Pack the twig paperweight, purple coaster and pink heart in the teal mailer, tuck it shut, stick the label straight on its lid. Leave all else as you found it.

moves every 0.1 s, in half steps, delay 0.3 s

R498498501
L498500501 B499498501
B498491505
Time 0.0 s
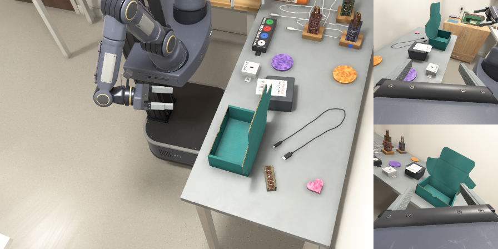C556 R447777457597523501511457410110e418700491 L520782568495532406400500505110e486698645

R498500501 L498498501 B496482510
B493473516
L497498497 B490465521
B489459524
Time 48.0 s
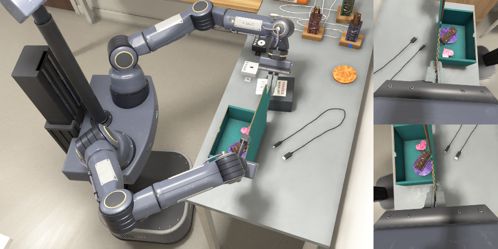C556 R504798399519587546593500463002e420744344 L532800470478577440406501535002e476764542

hold
R493498503499516498500 L493500503499484498500
R487498506499532498500 L486500504499468498500
R484498509499538498500 L481500506499464498500
R485498511500538500500 L480500504500464500500
R487498510500536500500 L481500502500464500500
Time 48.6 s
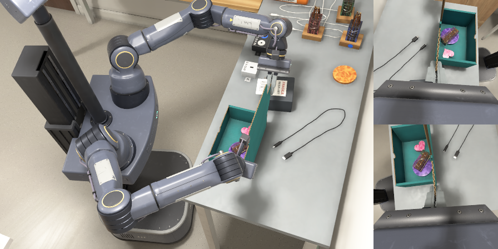C556 R503798400525586544588499453002e416741344 L531800470485576437403501524002e473763548

R487498510499536498500 L481500502500464500500
R488498512499536498500 L480500500500464500500
R488498512499538498500 L480500500499464498500
R489498514499538498500 L480500498499464498500
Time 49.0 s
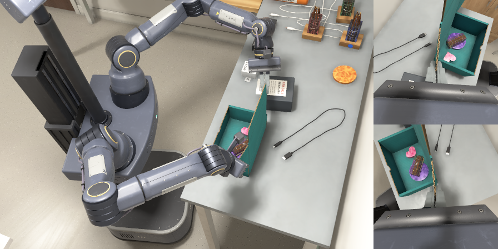C556 R500798402537586535572498430002e410731347 L527800471503576435400502497002e465759560

R490500513499536498500 L481500497500464500500
R490500513499536498500 L481500495500464500500
R490500513499536498500 L482502495499464498500
R491500515499538498500 L482502493499464498500
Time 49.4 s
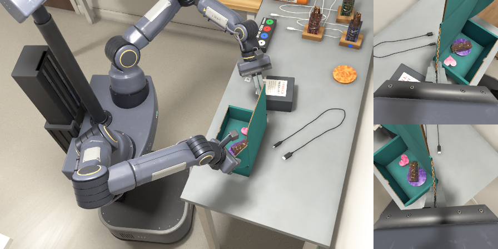C556 R498799404547585524549497413002e407720355 L523801470522575438405503469002e458750566

R491500515499538498500 L482502493499464498500
R491500515498536496500 L482504493498464496500
R491502515500534496500 L483504492498466496500
R492502512500530496500 L486504493498472496500
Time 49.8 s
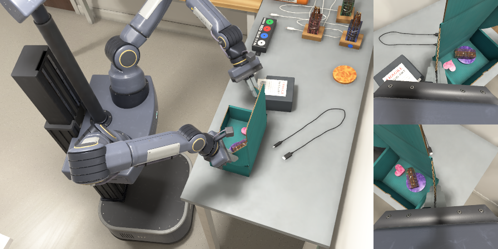C556 R497799407554584510523497403002e408710366 L520801469540573445417504444002e452733561

R495502509500524496500 L489504494499478498500e480438428
R495502509500522496500 L489504496497480499500e488462446
R494502511500524496500 L487506495497476497500e504492479
R495504513500528491500 L483508492495470493500e523522507
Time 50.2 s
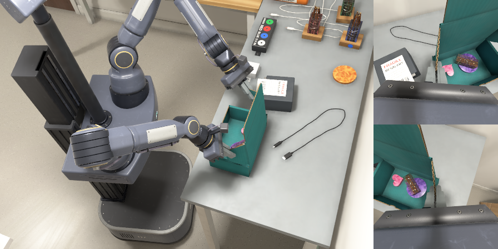C556 R495799410558582499503496400002e410707372 L517801468553570452430504429002e448718550

R494506516500532489500 L483510492492466492500e537538515
R492506517501534487500 L485512491490468491500e542542506
R489510516499530483500 L486514493488470488500
R487514515497528477500 L484518494486472482500
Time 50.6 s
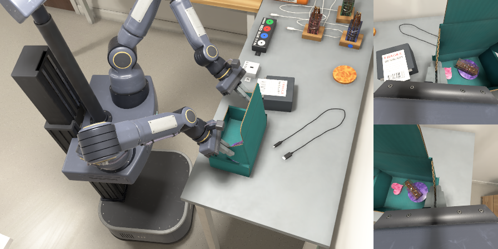C556 R495800412561578487483497401002e414707375 L514802466564566461445504416002e448716545

R486516513495520474500 L484520498486478478500
R485520511492512471500 L486524502486488473500
R482522508488506468500 L487526506485494471500
R482524508487502466500 L488528507486496469500
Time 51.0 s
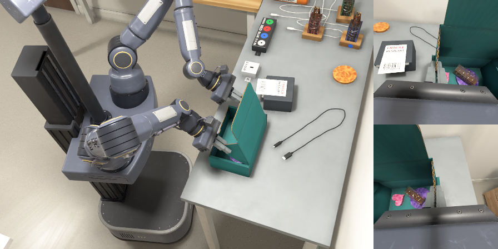C556 R493803416569567472462500407002e425710380 L511805464579553470464500407002e457726545

R487518506491500474500 L489522505490498476500
R493508503 L494512502495498489500
hold
L498502501
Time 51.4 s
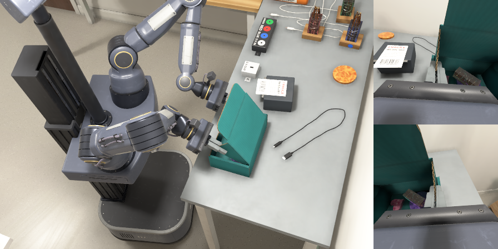C556 R489808418583544465460503409002e444721389 L508810465590528467467497406002e470747545

hold
R498498501500500500516
hold
hold
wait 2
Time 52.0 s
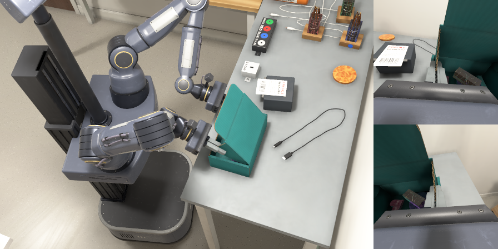C556 R489808418583543465459503409002e445722390 L508810465591527468467497406002e470748545

hold
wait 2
R463480514501500502500
R432458530502500504500
R440436542502500510500
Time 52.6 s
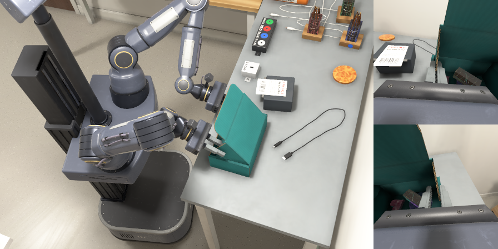C556 R489808418583543465460503409018e444722390 L508810465591527468467497406002e470748545

R463422545505498517500
R483412547507498521500
R494406546507498521500
R508408544507496521500
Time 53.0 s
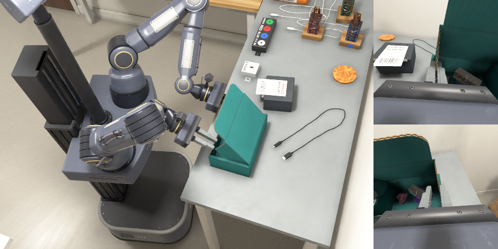C556 R479800423581547465459502409018e438714393 L508810465591526468467497406002e470748545

R524414540509496520500
R548428531510498524500e489502485
R568452525509496526500
R569496518509496525500
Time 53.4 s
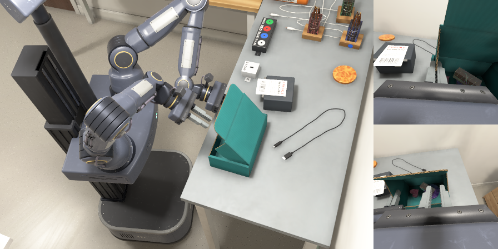C556 R479778434572562470461501408018e415701388 L508810465591526468467497406002e470748545

R554530514506498519500
R514540511502498510500
R478534514
R464534513
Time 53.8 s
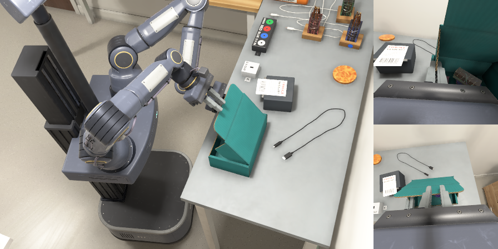C556 R492772439560577476463500407018e424706387 L508810465591526468467497406002e470748545

R468538512499500498500
R475546509498500496500
R482550504498500496500
R494552501498500494500
